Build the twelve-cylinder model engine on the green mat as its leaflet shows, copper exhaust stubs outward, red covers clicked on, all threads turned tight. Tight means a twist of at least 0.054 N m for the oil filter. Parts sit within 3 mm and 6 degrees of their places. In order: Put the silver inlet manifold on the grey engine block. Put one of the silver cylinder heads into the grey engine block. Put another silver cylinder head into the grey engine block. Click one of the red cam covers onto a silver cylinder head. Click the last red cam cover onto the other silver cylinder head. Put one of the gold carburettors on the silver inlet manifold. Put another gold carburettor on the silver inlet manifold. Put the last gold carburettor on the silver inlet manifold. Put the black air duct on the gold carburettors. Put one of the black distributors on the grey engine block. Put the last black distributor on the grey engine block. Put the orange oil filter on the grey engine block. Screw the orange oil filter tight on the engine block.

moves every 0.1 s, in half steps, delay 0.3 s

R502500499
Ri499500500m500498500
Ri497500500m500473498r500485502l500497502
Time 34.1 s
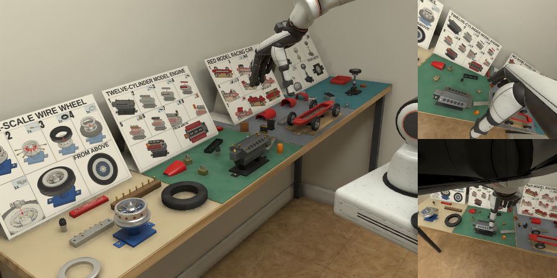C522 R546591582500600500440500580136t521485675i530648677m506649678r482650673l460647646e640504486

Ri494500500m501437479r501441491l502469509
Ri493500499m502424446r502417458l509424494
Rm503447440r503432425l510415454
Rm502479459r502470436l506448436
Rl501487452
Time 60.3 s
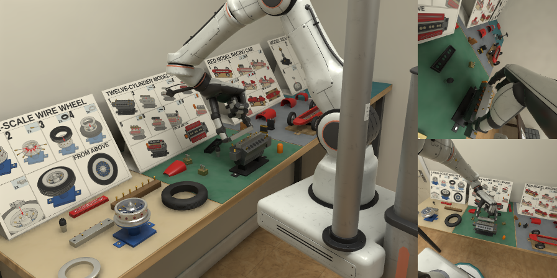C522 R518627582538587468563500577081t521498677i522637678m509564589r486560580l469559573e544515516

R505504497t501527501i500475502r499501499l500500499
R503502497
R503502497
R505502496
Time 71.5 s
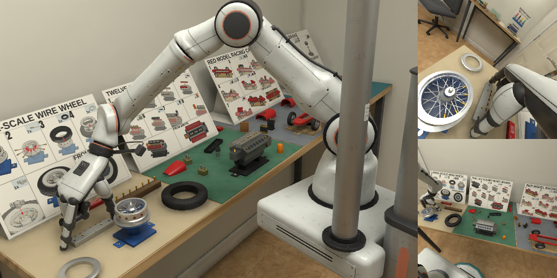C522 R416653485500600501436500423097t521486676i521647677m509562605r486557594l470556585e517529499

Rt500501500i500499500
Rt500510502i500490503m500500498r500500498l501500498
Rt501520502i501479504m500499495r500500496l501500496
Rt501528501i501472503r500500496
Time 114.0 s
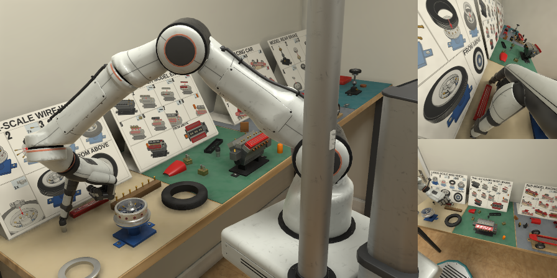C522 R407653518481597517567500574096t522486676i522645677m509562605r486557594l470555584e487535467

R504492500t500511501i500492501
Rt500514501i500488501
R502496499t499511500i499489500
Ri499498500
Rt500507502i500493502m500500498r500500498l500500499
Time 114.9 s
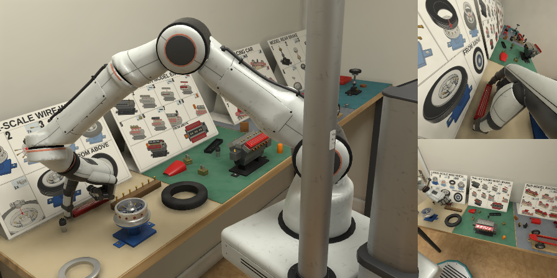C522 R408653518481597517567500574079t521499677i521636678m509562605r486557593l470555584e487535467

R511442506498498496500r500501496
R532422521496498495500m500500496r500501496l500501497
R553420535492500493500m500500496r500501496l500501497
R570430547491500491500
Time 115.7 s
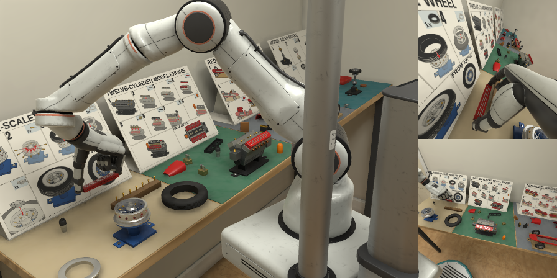C522 R418634525486598512566501575077t522499677i521634679m509561593r486558583l470558575e499524469

R592468557492500488500
R592472557494500487500m500501499r500502499l500501500
R593474559495500489500
R596478560493500490500
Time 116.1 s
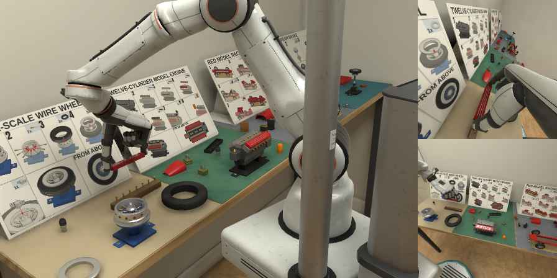C522 R437625537492600506565501576078t522499677i521634679m509563590r486560580l469559573e512515473

R596482560493500490500
R596484560495500489500
R593486559495500489500
R593488559493500490500
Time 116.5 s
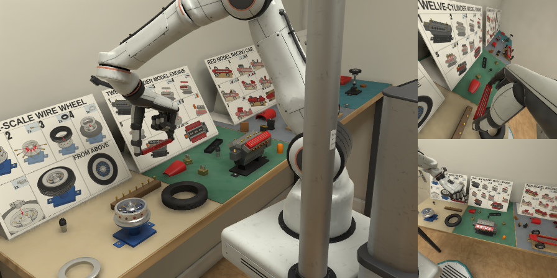C522 R457620549499600500565501576079t522499677i521634679m509564589r486561580l468560572e522511475

R595492558493500490500
R597494557495500489500
R597496557495500489500
R597502557495498489500
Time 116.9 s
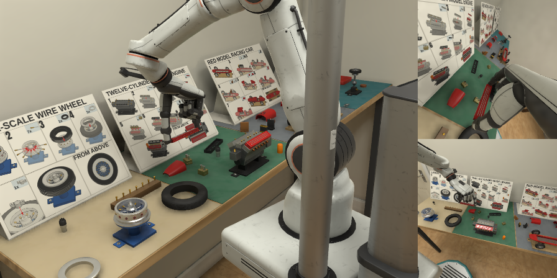C522 R478617562505600494564502577079t522499677i521634679m509564589r486561580l468560572e530509478

R596508555495498489500
R596516551495500489500
R589524545495500489500
R565534527496500491500
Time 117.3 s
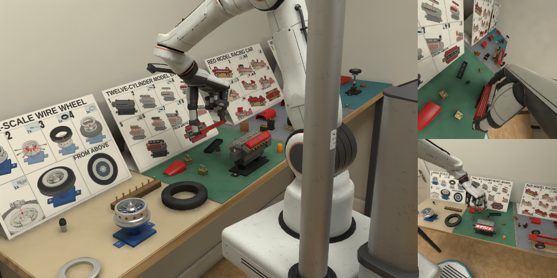C522 R499617574512599488563502577079t522499677i521634679m509564589r486561580l468560572e535508481

R542536509
R520522500
R505508497501500497500
hold
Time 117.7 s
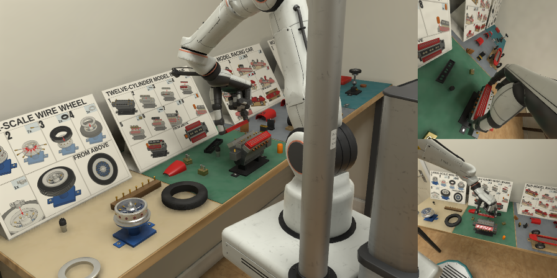C522 R517622582518597482563502577079t522499677i521634679m509564589r486561580l468560572e536510487

hold
R502498499
hold
R501500497502500499500
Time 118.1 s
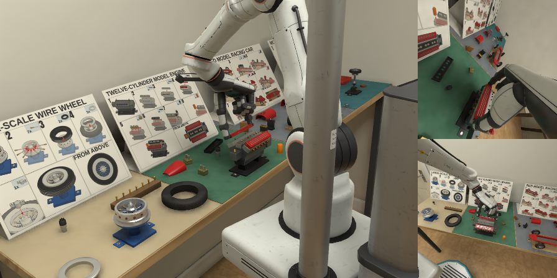C522 R519625582520596482563501577079t522499677i521634679m509564589r486561580l468560572e536510488

R500504496
R497506495502502499500
R500506496
R503506497
R505502497
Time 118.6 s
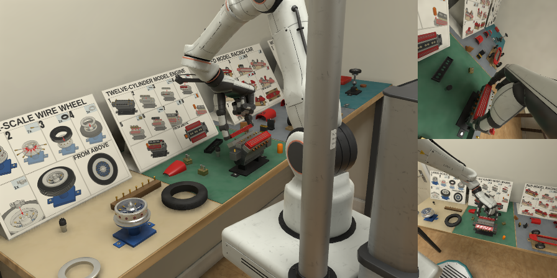C522 R519625582520596483563500577079t522499677i521634679m509564589r486561580l468560572e536510488

R504500498
R502500499
R499500498
R500500496
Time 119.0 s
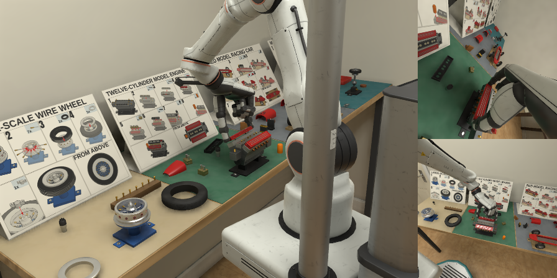C522 R519627582521596483564500577079t522499677i521634679m509564589r486561580l468560572e536510488

hold
R505498496
hold
R504500498
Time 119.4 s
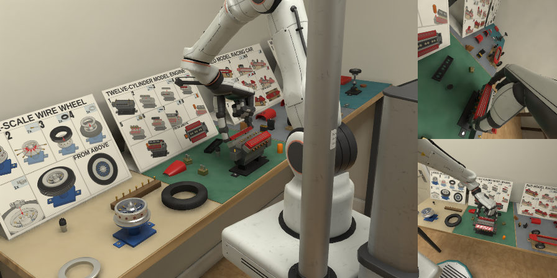C522 R519627582520596483564500577079t522500677i521635679m509564589r486561580l468560572e536510488

R502502499
R504506498
R505506497
hold
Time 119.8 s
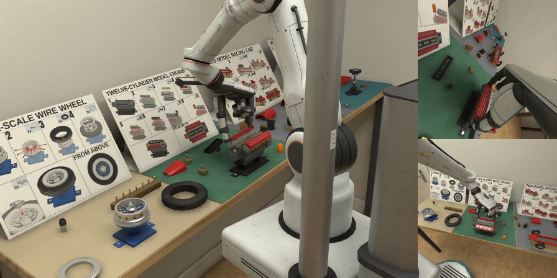C522 R520627581520596483564500577079t522499677i521634679m509564589r486561580l468560572e536510488

R502498499
hold
hold
hold
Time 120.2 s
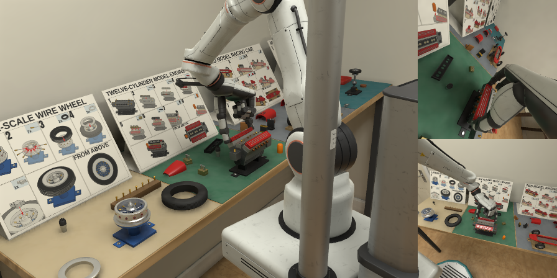C522 R520628581520597483564500577079t522499677i521634679m509564589r486561580l468560572e536510488

hold
Rt499525501
R504502498t500535500i502466501
R505508496t500538500i502463500
R508514494t500539499
R511518491i502463500
R513522490
R513524490t502539500
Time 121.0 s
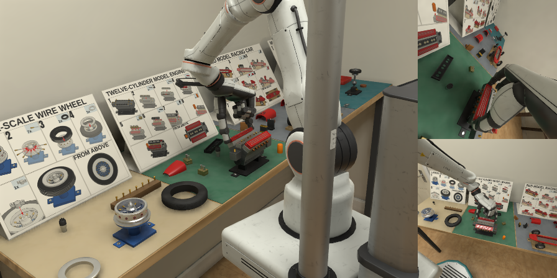C522 R520628581520597484564500577079t521499677i521633679m509564589r486561580l468560572e536510488

R513524490
hold
R507514492
R503504497
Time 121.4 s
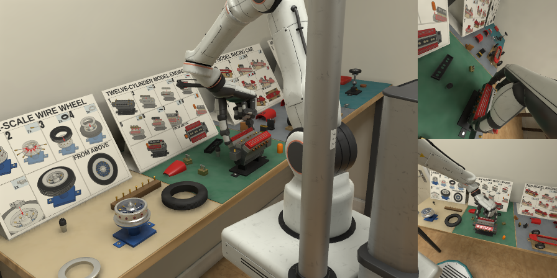C522 R520629581520597484564499577079t522498677i522633679m509564589r486561580l468560572e536510488

R500498500
R500498500
hold
hold
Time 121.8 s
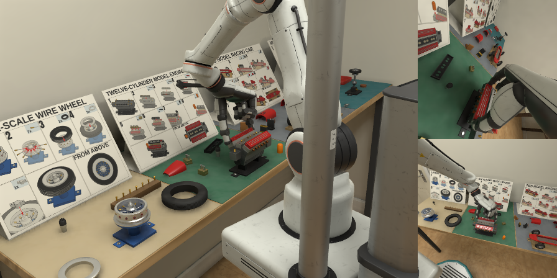C522 R520629581520597484564499577079t522499677i522633679m509564589r486561580l468560572e536510488

R502500499t500522501i500480501
Rt500502500i500498500
Rt500499500i500501500
R502498499t500499500i500501500
R502496499t500499501i500501501
Rt500498501i500502501
R500496500
R498494501i500499500
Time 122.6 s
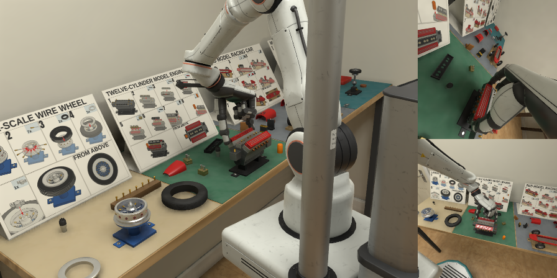C522 R520629581521596484564499577083t521496677i522635679m509564589r486561580l468560572e536510488

R495486503t500499499i500501499m500498507r500497504l501497504
R494478505t500498499i500503499m500497510r500498505l500498504
R494462505m500498510l502496505
R496452502m500500508r500499508l501498507
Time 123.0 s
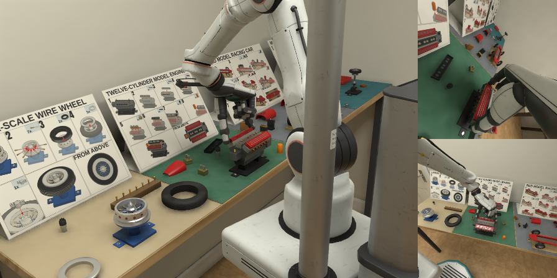C522 R520628581520596483564500577086t521494678i522637680m509564589r486561580l468560572e536510488

R498466501i500501500m500500506
Rr500499507l500501504
R502500499m500500502r500500503l501500502
Rr500499502l501500502
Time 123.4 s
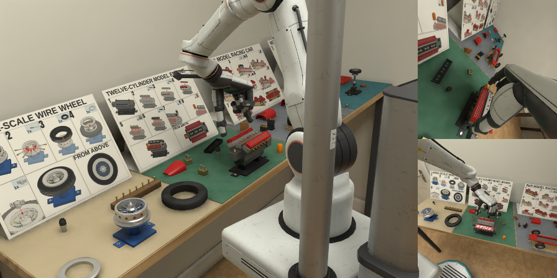C522 R518621583520597484564499577087t521492677i522640679m509562601r486559587l470555579e537509487

R501498497t500503500i500499499m500500501
R492498493t500508500i500493499
R483498488t500512500i500490499
R478498486502502499500t500511500i500488500
